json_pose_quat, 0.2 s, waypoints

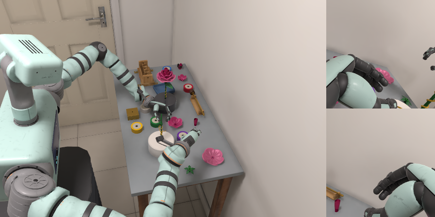R 599 22 976, 19 73 -66, 89 16 43, 24, tips 12 21 104, 17 58 105, 4 57 105. L 534 201 909, -8 -98 -20, -100 8 0, 22, tips 13 -21 105, 18 -56 105, 4 -56 105. Base. Camera 329 -649 1754, 17 73 -67, 97 -22 1
{"right": {"position": [0.599, 0.022, 0.976], "rotation": [0.144, -0.520, -0.748, -0.387], "gripper": 0.024, "thumb": [0.012, 0.021, 0.104], "index": [0.017, 0.058, 0.105], "middle": [0.004, 0.057, 0.105]}, "left": {"position": [0.534, 0.201, 0.909], "rotation": [0.466, 0.525, -0.569, 0.429], "gripper": 0.022, "thumb": [0.013, -0.021, 0.105], "index": [0.018, -0.056, 0.105], "middle": [0.004, -0.056, 0.105]}, "base": [0.000, 0.000, 0.000]}

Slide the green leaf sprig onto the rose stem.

{"right": {"position": [0.610, 0.018, 0.974], "rotation": [0.113, -0.529, -0.754, -0.372], "gripper": 0.025, "middle": [0.003, 0.057, 0.105]}, "left": {"rotation": [0.465, 0.525, -0.569, 0.430], "thumb": [0.013, -0.022, 0.105], "index": [0.017, -0.056, 0.106]}}
